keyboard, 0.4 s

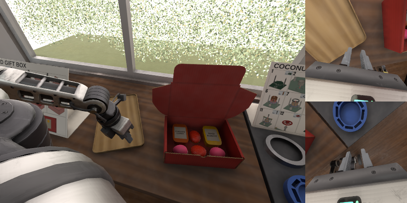R 397 365 7, 11 98 13, 75 0 -66, 31. L -100 434 300, 24 97 10, 83 -15 -54, 27. Base. Head 42 40. Camera 512, 0 65 76, 100 0 0

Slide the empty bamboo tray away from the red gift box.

L> a44 f19 s10 i7 e14 l5
